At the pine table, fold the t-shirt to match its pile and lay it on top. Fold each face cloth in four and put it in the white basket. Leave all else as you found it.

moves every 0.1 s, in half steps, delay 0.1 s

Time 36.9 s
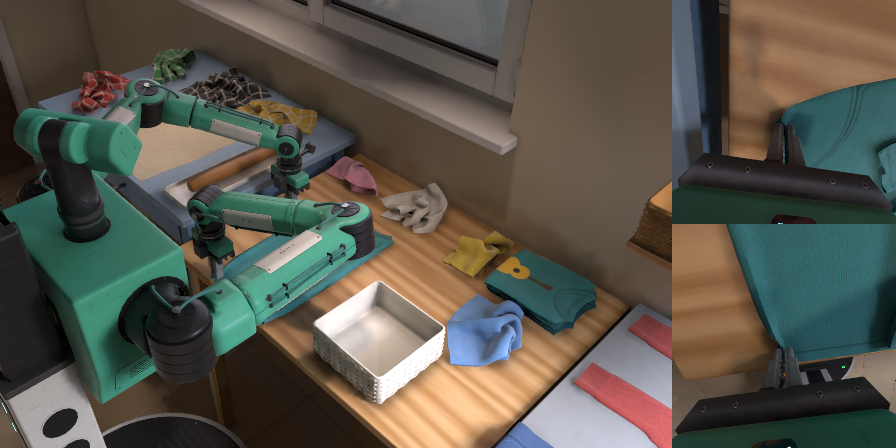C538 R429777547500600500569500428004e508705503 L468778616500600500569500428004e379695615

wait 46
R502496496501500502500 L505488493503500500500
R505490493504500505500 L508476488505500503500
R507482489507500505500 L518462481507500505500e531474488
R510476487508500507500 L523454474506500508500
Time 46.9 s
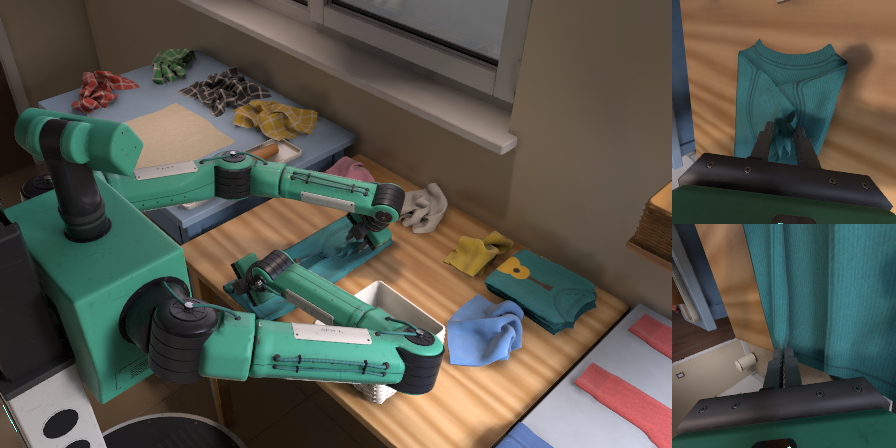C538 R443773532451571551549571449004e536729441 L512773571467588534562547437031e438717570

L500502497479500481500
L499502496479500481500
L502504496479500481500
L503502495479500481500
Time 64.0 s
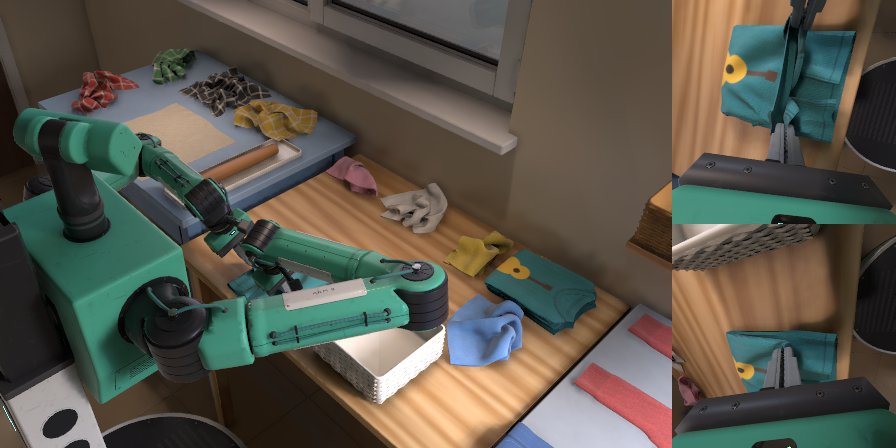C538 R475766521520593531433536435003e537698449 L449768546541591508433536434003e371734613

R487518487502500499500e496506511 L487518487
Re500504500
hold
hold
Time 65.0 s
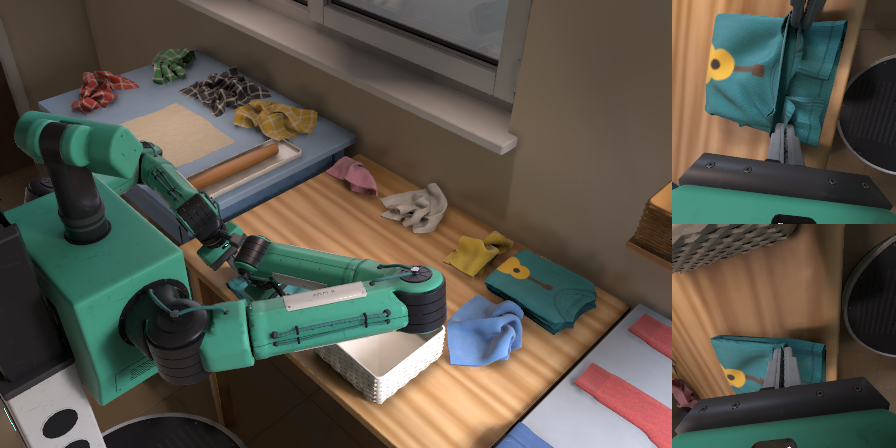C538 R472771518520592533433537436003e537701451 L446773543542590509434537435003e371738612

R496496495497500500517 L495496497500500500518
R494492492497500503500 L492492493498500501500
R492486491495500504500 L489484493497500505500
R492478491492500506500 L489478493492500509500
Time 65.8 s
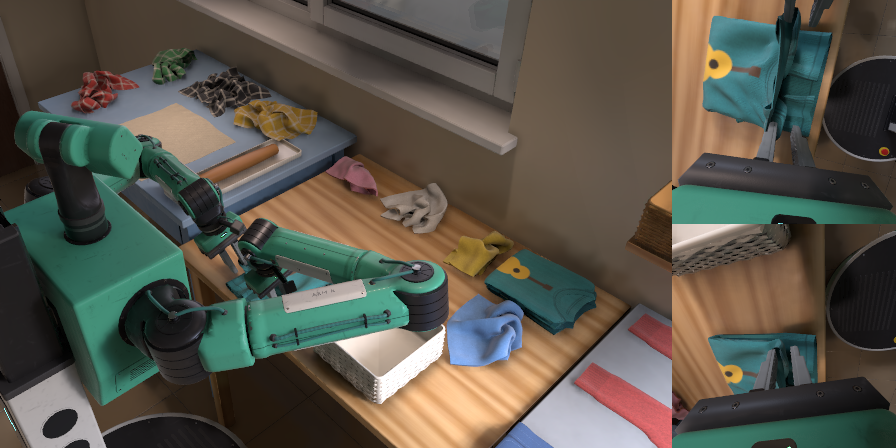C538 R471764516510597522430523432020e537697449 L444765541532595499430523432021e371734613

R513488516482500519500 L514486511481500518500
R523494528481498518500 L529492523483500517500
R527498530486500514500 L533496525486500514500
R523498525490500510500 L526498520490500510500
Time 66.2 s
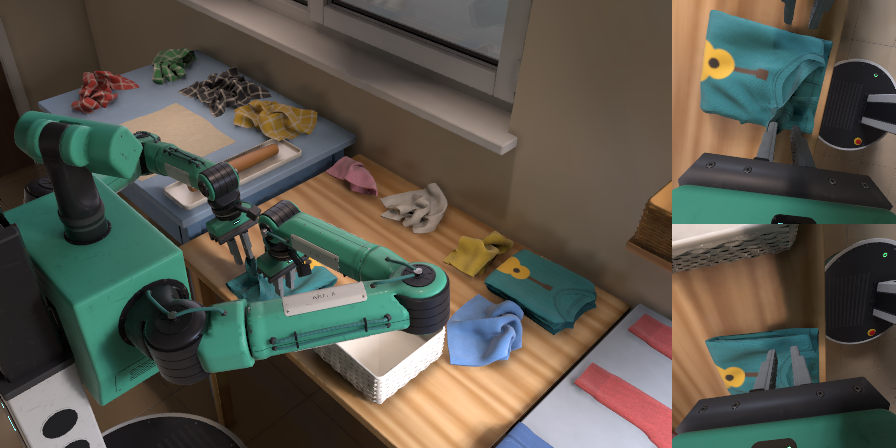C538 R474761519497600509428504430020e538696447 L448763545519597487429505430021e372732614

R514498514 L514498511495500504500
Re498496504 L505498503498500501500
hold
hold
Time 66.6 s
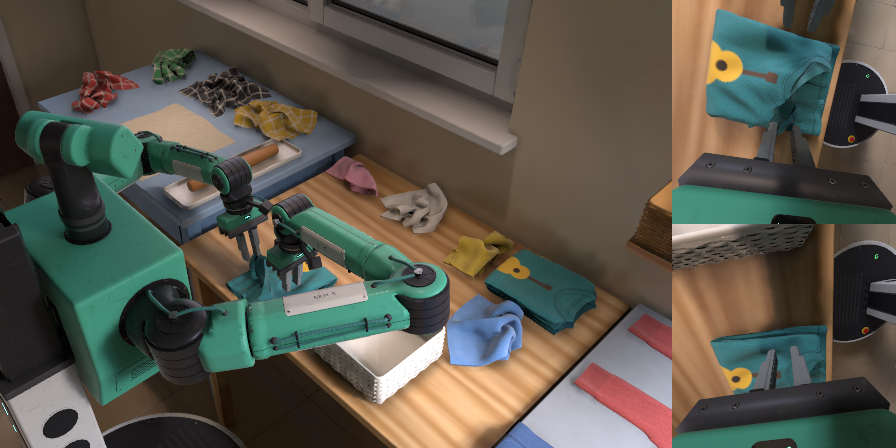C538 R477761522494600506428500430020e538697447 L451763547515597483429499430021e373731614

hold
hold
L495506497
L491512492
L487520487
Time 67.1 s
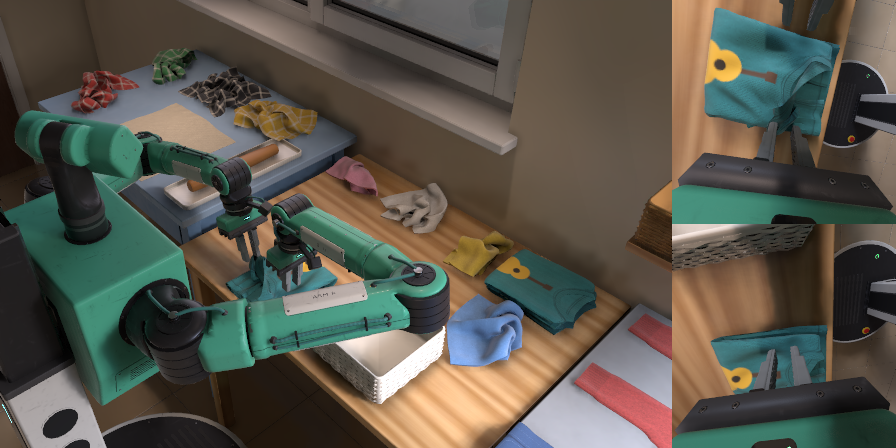C538 R477761522494600506428500430020e538696447 L450764547515597484429500430021e373732614

L486524486
L482526484
L482524484
L481522482
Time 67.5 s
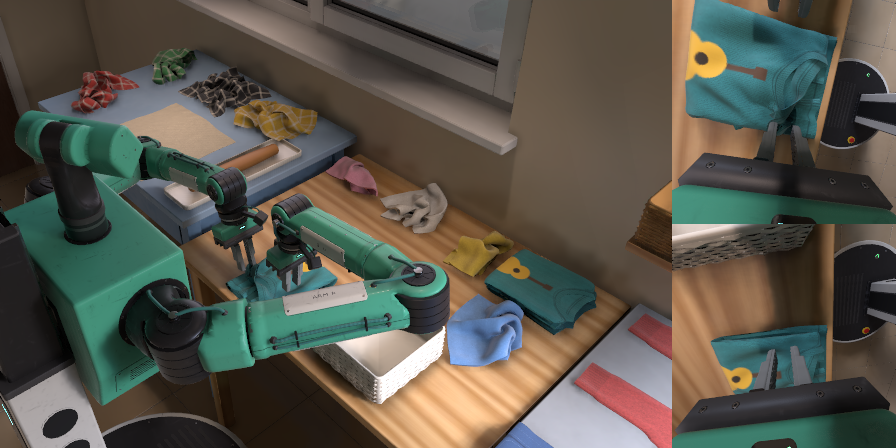C538 R477761522494600506428500430020e538696447 L447769544516597484429500430021e371735613

L479520481
L476516480
L478512482
L478508479
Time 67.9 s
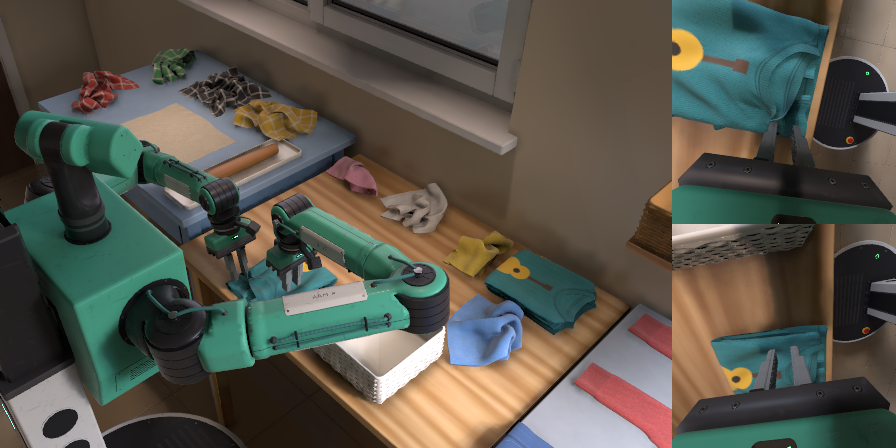C538 R477761522494600506428500430020e538696447 L443773540516597484429500430021e370738613

L475504476
L473500473
L470500473
L473500476
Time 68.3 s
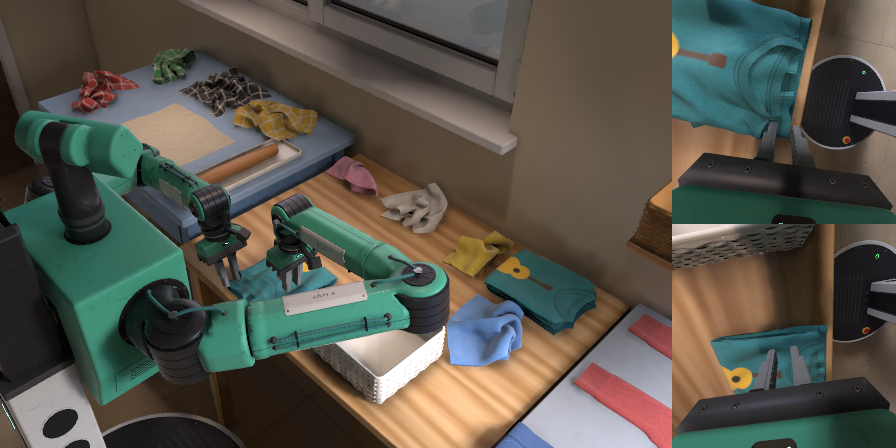C538 R477761522494600506428500430020e538696447 L438774535516597484429500430021e369739612

L478498479
L486492489
L492482493
L496462498
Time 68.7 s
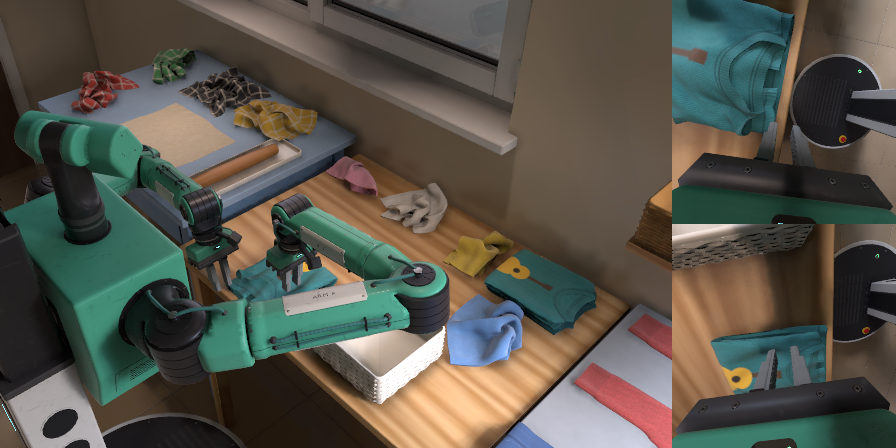C538 R477761522494600506428500430020e538696447 L434773532516597484429500430021e369740612

L497450500
L500456503
L505472506
L521482519
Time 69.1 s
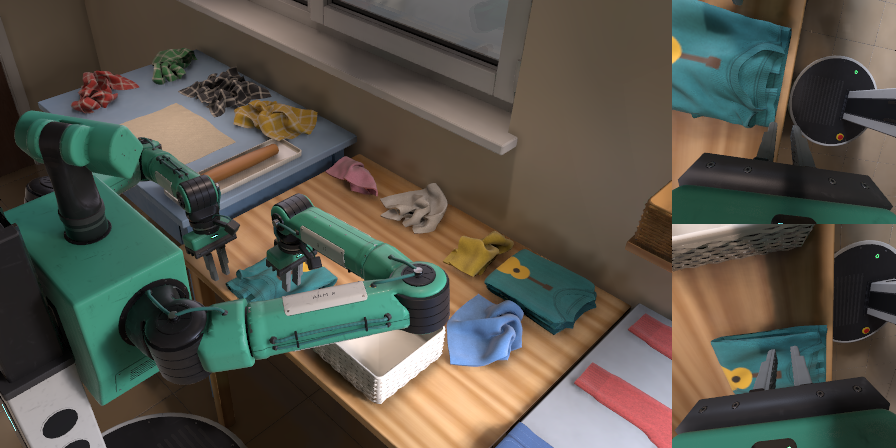C538 R477761522494600506428500430020e538696447 L434765533516597484429500430021e372736613

L534490532
L535494533
L529496526
L517498515
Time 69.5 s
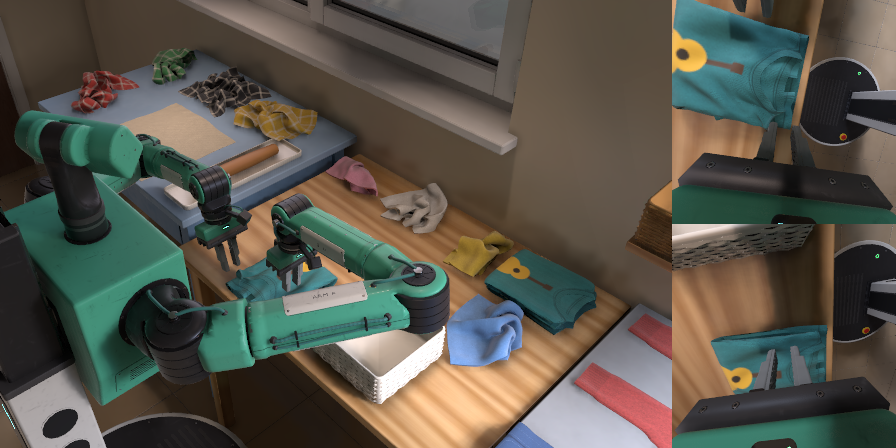C538 R477761522494600506428500430020e538696447 L440763539515597483429499430021e372733614

hold
hold
hold
R492502496500500500522 L500502500502500499522
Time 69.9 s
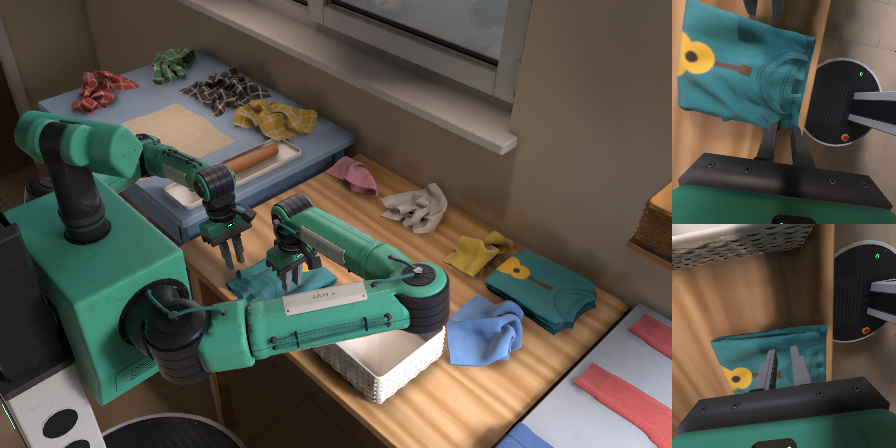C538 R477761522494600506428500430020e538696447 L442763540515597483429499430021e372733614

R487508493 L503506500
R481514490 L506512501500500500500
R477518488 L507516502
R475520485 L508518504
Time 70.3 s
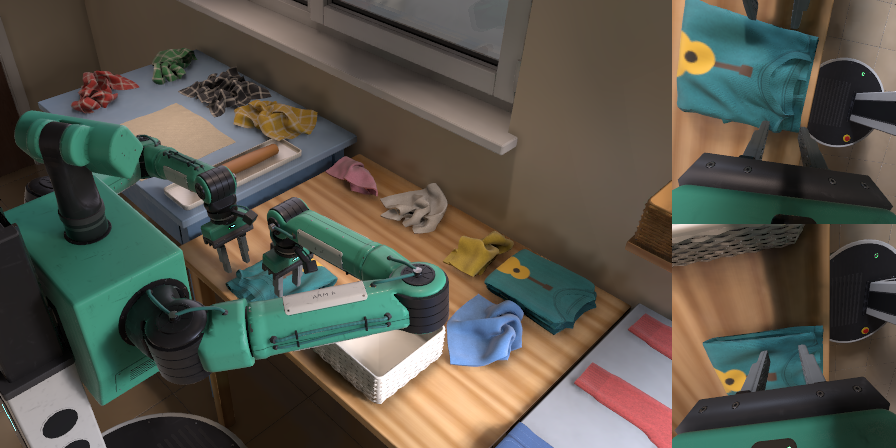C538 R474764521494600506428500430042e537697448 L443765540516597484429500430043e372734613

R475520485 L508518504
R479516486 L506516501
R485510491 L503510500
R491504495
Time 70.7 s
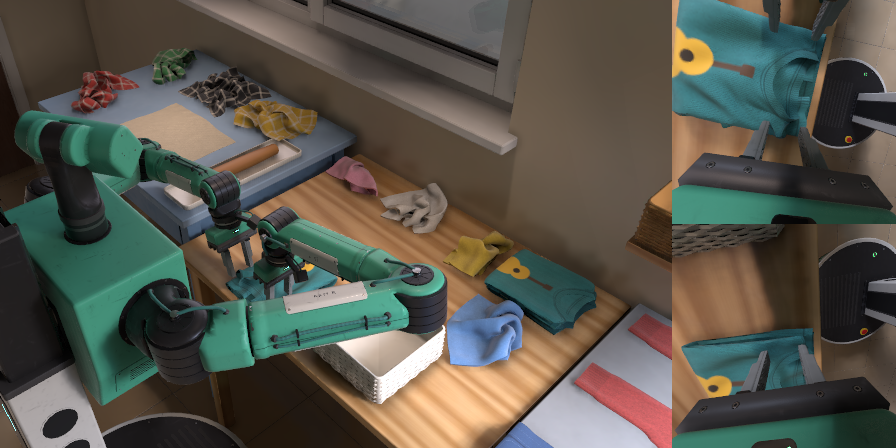C538 R469768518494600506428500430042e537700450 L444769541515597484429500430043e371736613

L500500500
hold
hold
R500504500 L499504498
R499510498 L499510498
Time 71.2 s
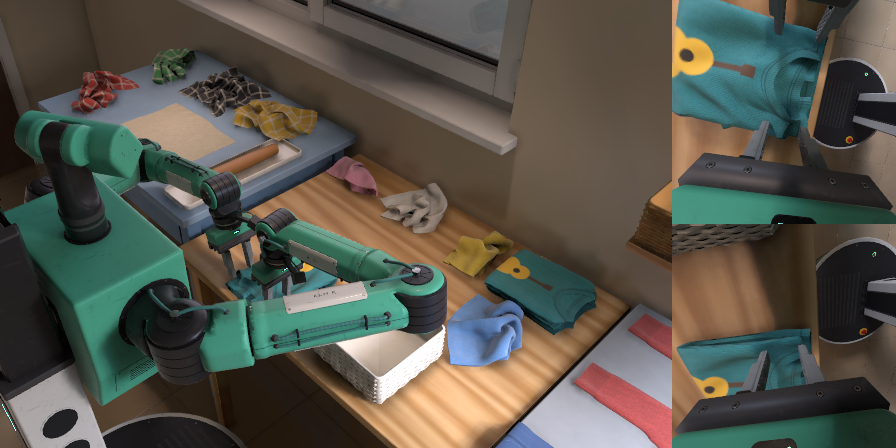C538 R469768518494600506428500430042e537700451 L445769541516597484429500430043e371736613

R499518498 L499518498
R499524498 L499524498
R499528498 L499528498
R499526498 L499526498
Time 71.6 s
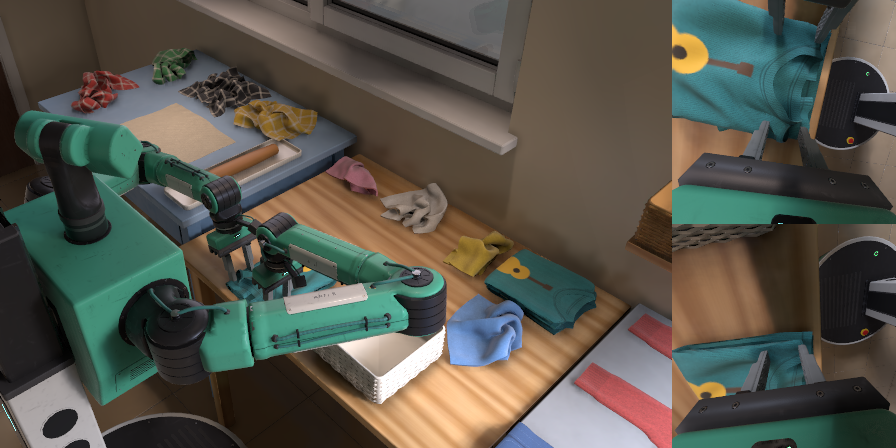C538 R469772518494600506428500430042e537702451 L445773541516597484429500430043e370738612

R499520498 L500520500
R499516498e500502503 L500514500
Re498502504 L499510498
hold
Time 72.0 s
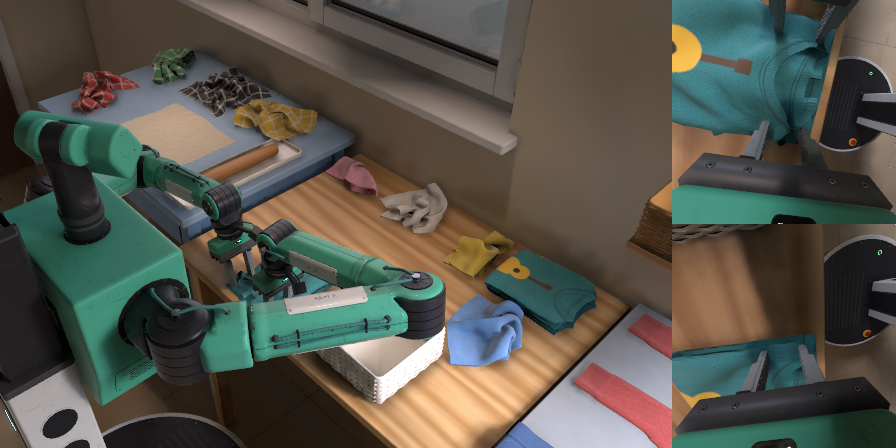C538 R469776518494600507428501430042e537704451 L445777541516597484429500430042e369740612

hold
hold
hold
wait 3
L499508498503500497500
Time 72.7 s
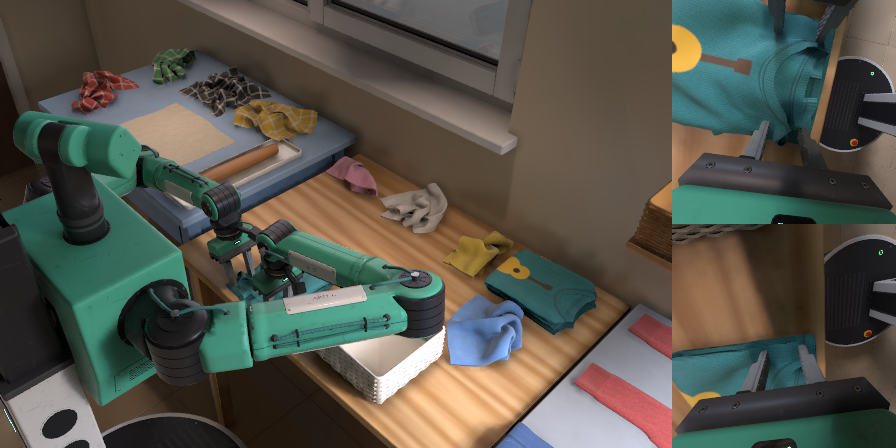C538 R469776518495600507428501430042e537704452 L445777541517597485429501430042e369740612

L499506498506500495500
L499506498505500496500
hold
hold
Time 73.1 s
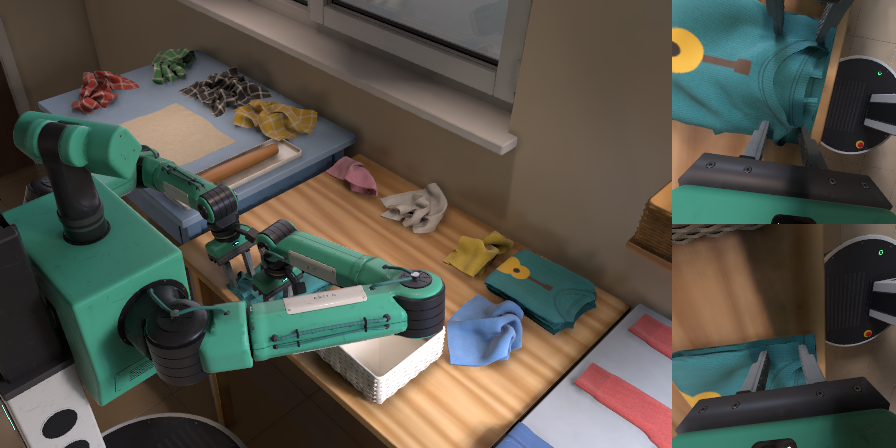C538 R469776518495600507428501430042e537704452 L445777541520597488429506430042e369740612

R499510498498500501490 L499506498498500501490
R497510497498500501490 L499506498500500500490
R496510498498500501490 L499506498500500500490e498496501
R497510497498500501490 L499506498498500501490
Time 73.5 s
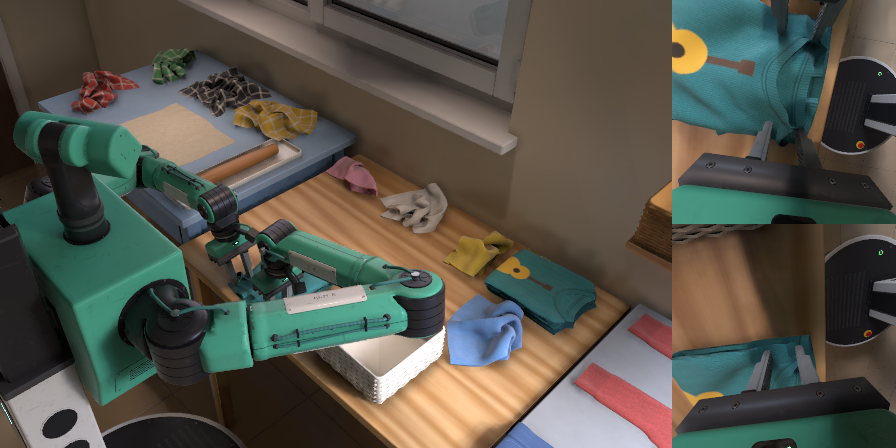C538 R469776518495600507428501430031e537704452 L445777541520597488429506430030e369741612

R497510497498500501490 L499506498498500501490
R497510497498500501490 L497506497498500501490
R497510497498500501490 L497506497500500503490
R497510497498500501491 L497506497500500503492
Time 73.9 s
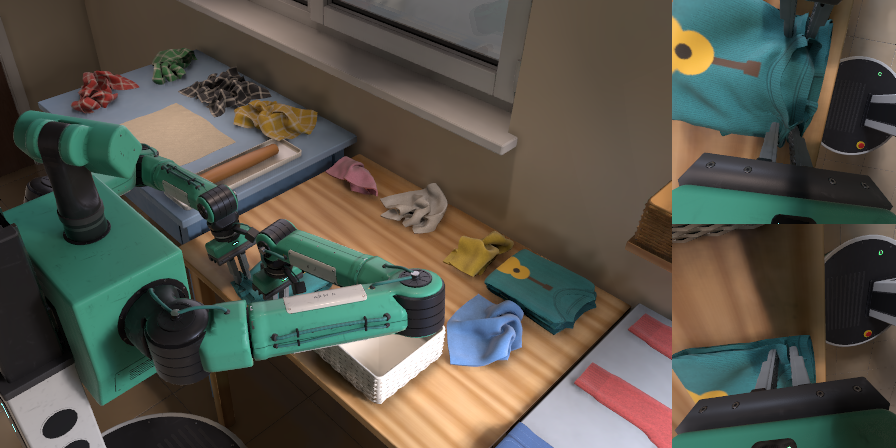C538 R469776518495600507428501430016e537704452 L445777541520597488429506430014e369740612

R497510497498500501492 L499506498498500501493
R497510497498500501495 L499508498498500501495
R500510497498500501495 L499508498500500500495
R500510497
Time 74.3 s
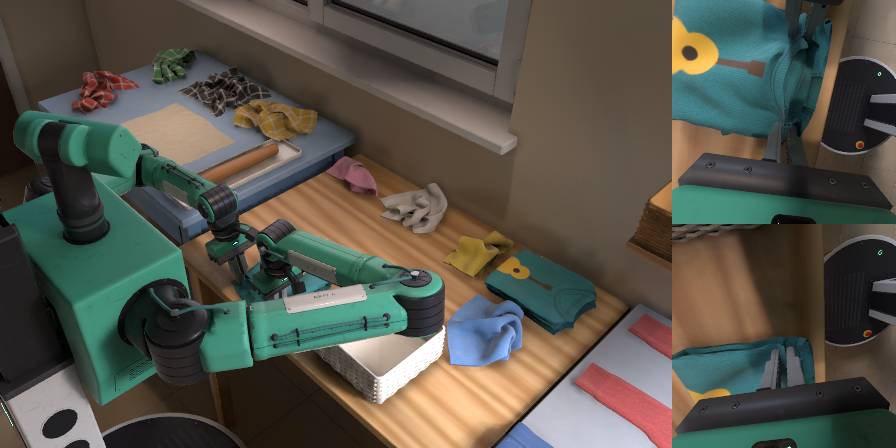C538 R468776518495600507428501430008e537704452 L445777541520597488429506430008e369739612

hold
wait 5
R504500502 L503496500
R508486507 L508484507500500503500
R516468513 L514468514
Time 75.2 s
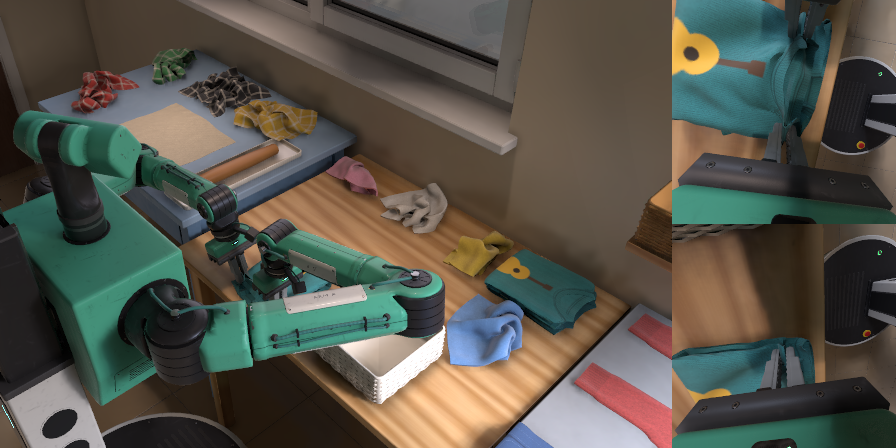C538 R469775518494600506428500430008e537704452 L445776542521597488429506430007e369739612

R519452518 L519452518
R522444521 L521444519
R520446522 L522444521
R525446524 L523446522
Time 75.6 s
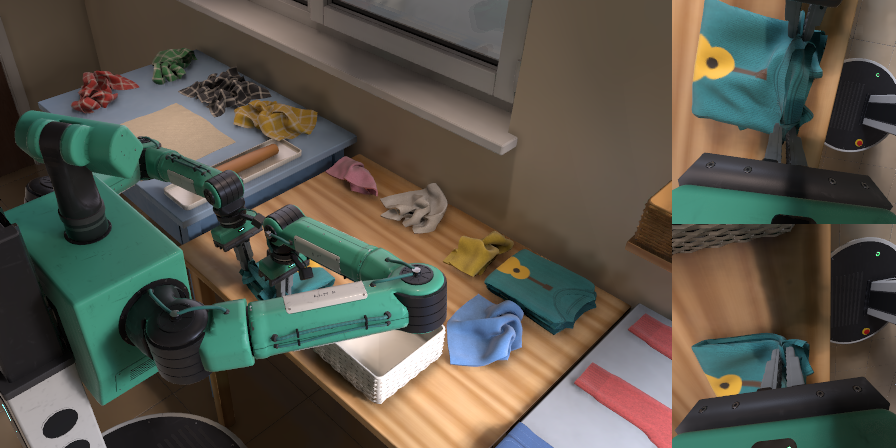C538 R473767522494600506428500430008e537699451 L449768545519597488429505430007e372734613

R526448525 L525448524
R527450527e497472500 L525450524
R527452527 L526450525
R527452527 L529450526
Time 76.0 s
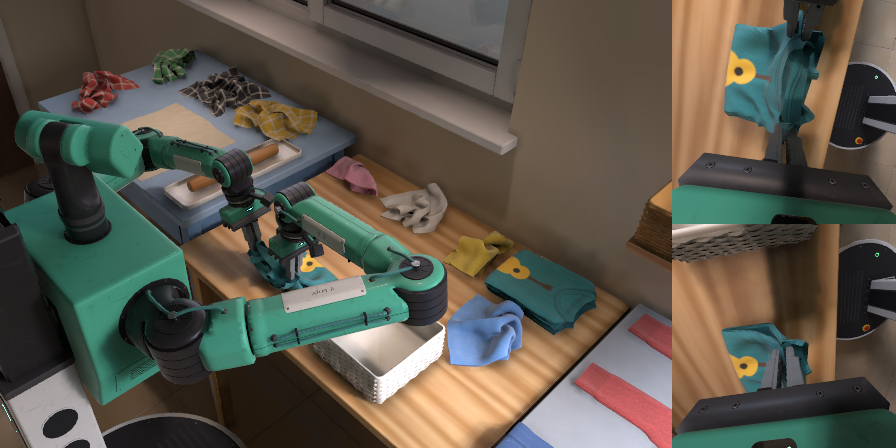C538 R478756527494600506428500430008e537694450 L454757551519597488429505430007e375728614

R526452525 L529450526
R526450525 L526450525
R525448524 L525448524
R523446522 L522448521
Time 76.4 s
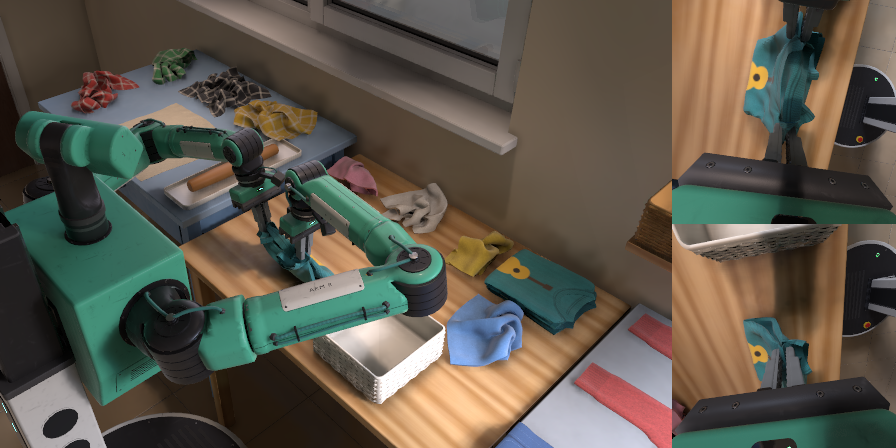C538 R484746533494600506428500430008e536689451 L460747556519597487429505430007e378722615

R522446521 L521446519
R522446521 L521444519
R521446519e492474509 L518444519
R518444519 L519444518
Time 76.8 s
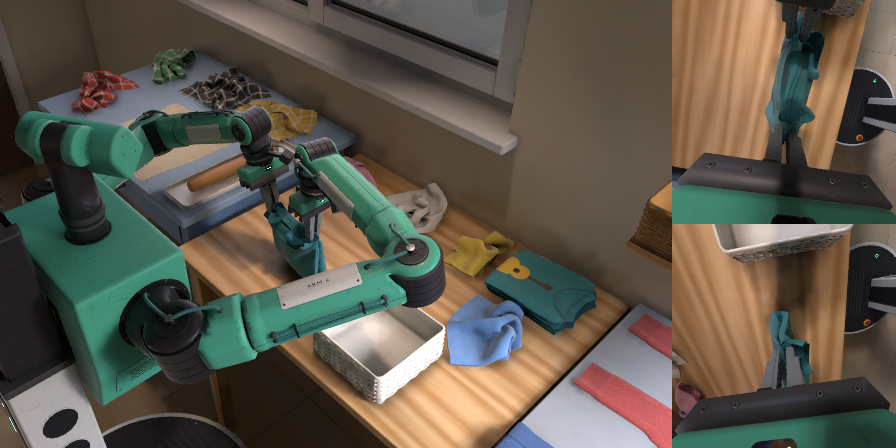C538 R489735538494600506428500430008e535685452 L465736561519597488429505430007e382716614

R517442517 L518442516e516460497
R517440517e495488509 L518440516e506440501
R515444516e490478510 L514442514e503440500
R513452513 L512450511e507460497
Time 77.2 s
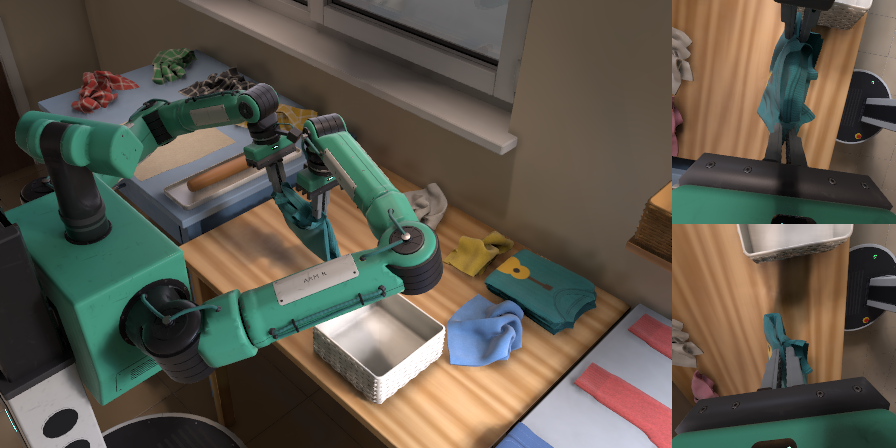C538 R493723542494600506428500430008e533680454 L469724565519597488429505430007e385707614

R508464509 L506466508e507478497
R503480503 L504480505
hold
hold
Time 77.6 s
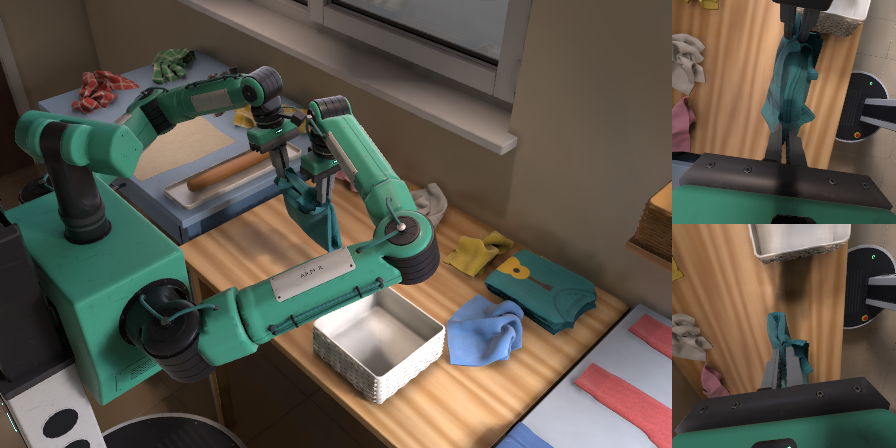C538 R495715544494600506428500430008e531675455 L471716567519597488429505430007e386700613

L497500497500502500500
hold
hold
L499498498
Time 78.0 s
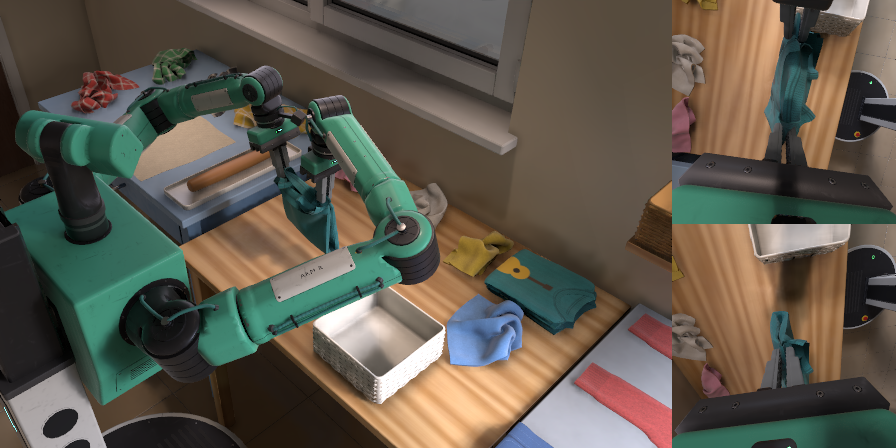C538 R495715544494600506428500430008e531675455 L471716567519597487428505430007e386700613

hold
hold
hold
hold
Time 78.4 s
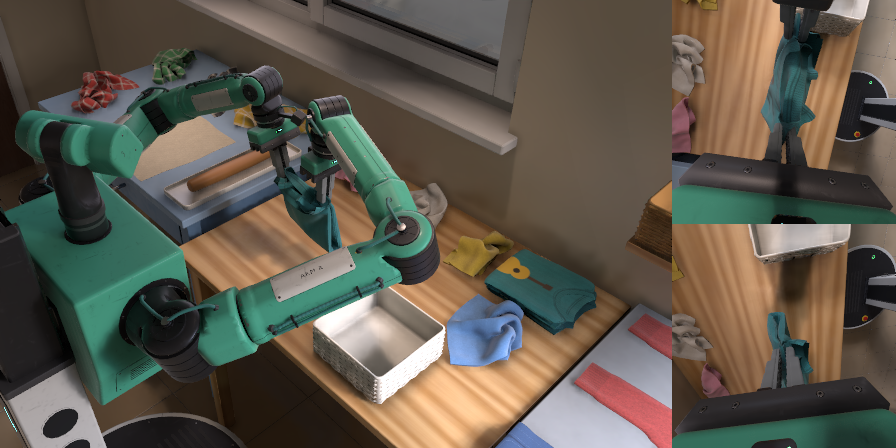C538 R495715544494600506428500430008e531675455 L471716567519597487428505430007e386700613

hold
hold
hold
hold
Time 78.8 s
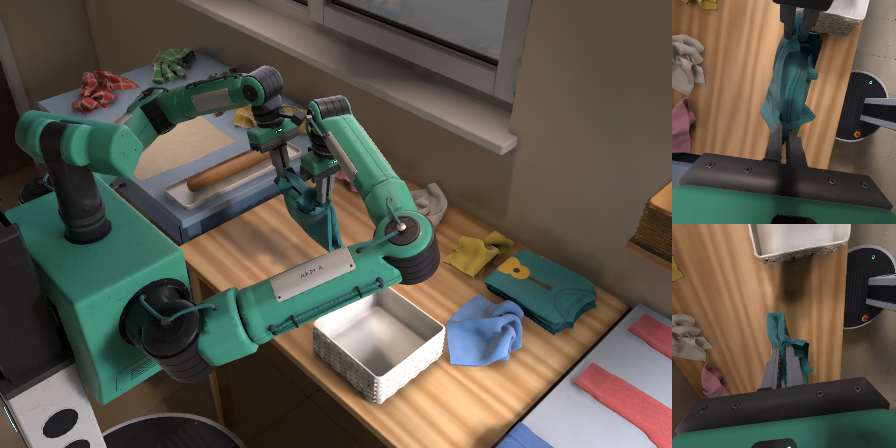C538 R495715544494600506428500430008e531675455 L471716567519597487428505430007e386700613

hold
hold
hold
hold
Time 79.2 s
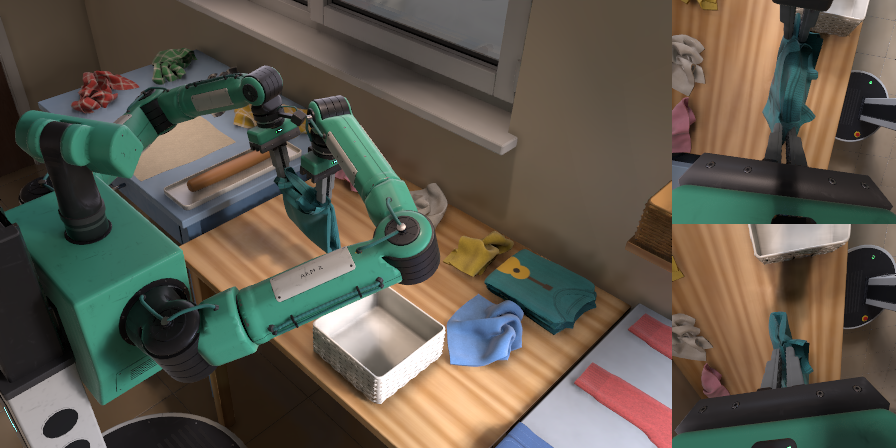C538 R495715544494600506428500430008e531675455 L471716567519597487428505430007e386700613

hold
hold
hold
hold
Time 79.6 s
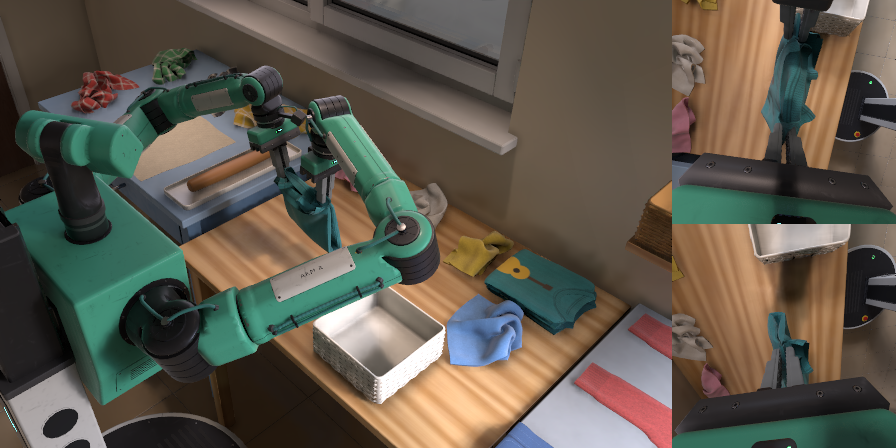C538 R495715544494600506428500430008e531675455 L471716567519597487428505430007e386700613

hold
hold
hold
hold
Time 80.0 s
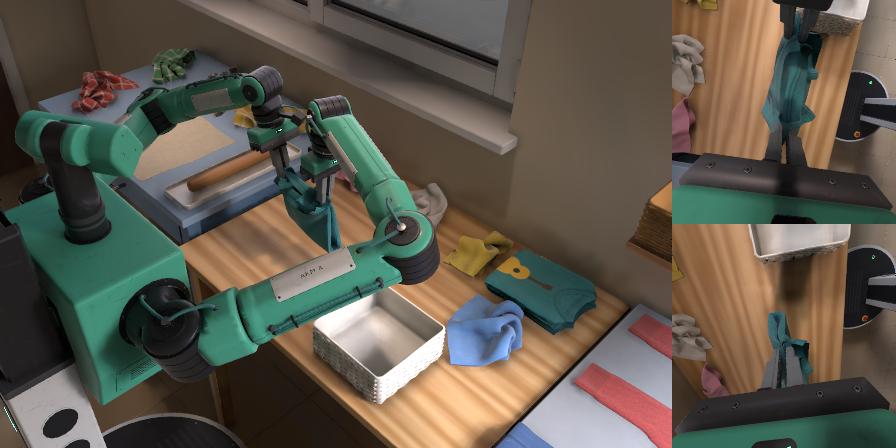C538 R495715544494600506428500430008e531675455 L471716567519597487428505430007e386700613

hold
B501497500
B505490500
B510480501
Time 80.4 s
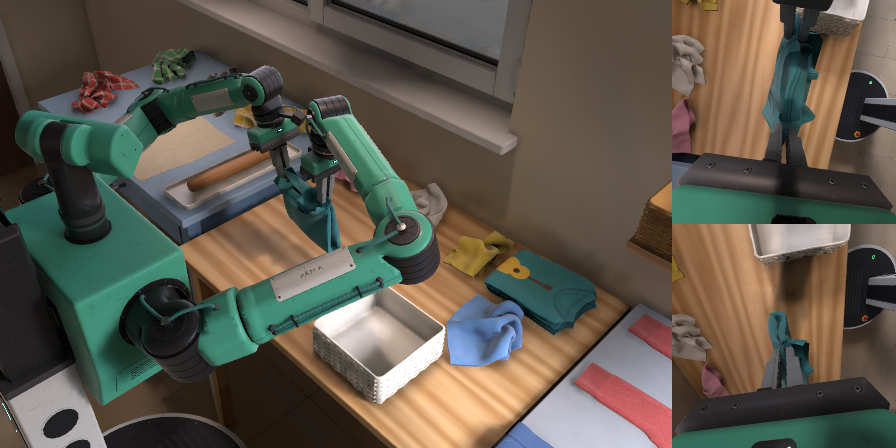C538 R495715544494600506428500430008e532675455 L472716567519597487428505430007e386700613

B515470501
B520461500
B524454500
B527448500
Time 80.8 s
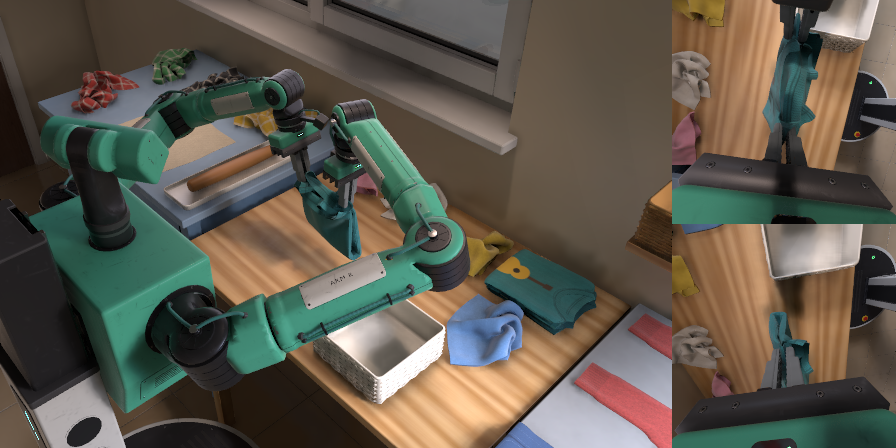C538 R510715539494600506428500430008e544676451 L486716562519597487428505430007e399700609

R499498498 B529442500
B531439500
B531439500
B531439500
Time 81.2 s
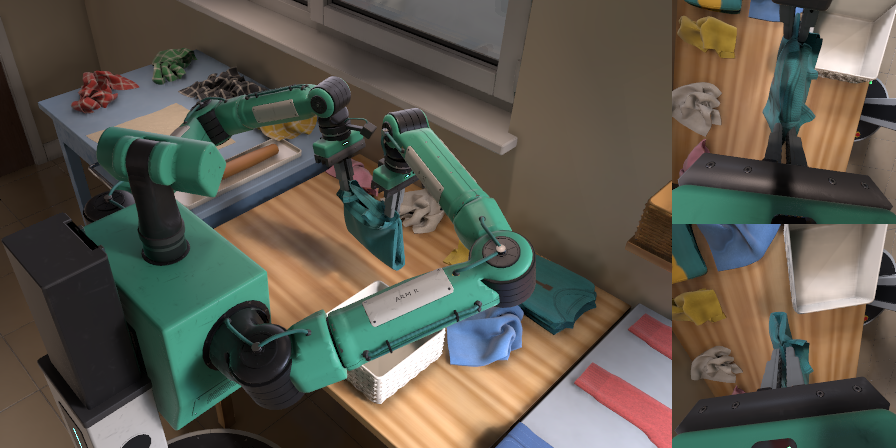C538 R536715530494600506428500430008e569676443 L512716553519597487429505430007e423700601

B530442500
B528446500
B524452500
B520460501
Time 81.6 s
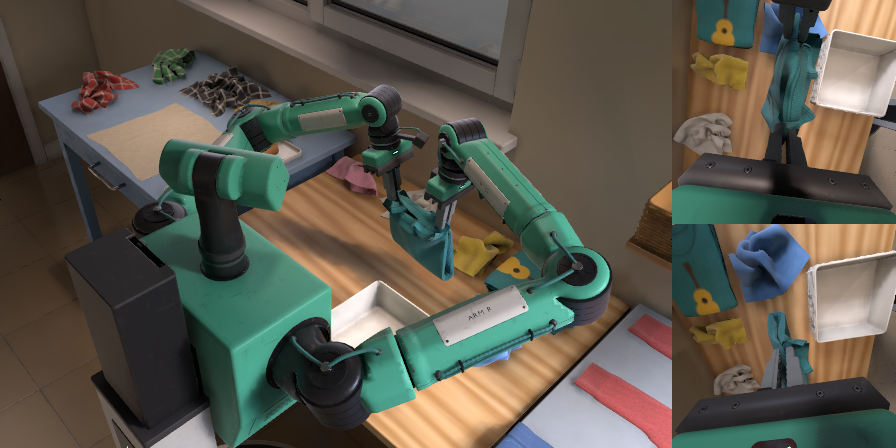C538 R561715521493600506428500430008e595676434 L537716545519597487429505430007e449700592

B516468500
B511478500
B506488500
hold
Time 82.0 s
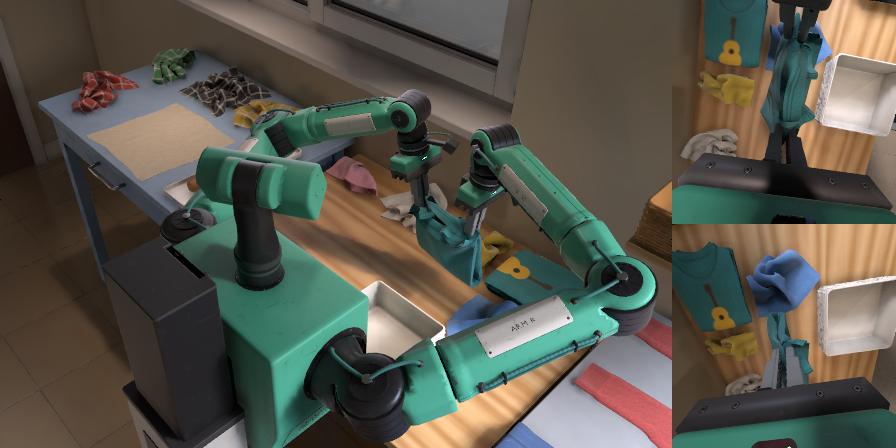C538 R574715517493600506429500430008e609675429 L550716540519597488429505430007e463700587

hold
hold
hold
hold
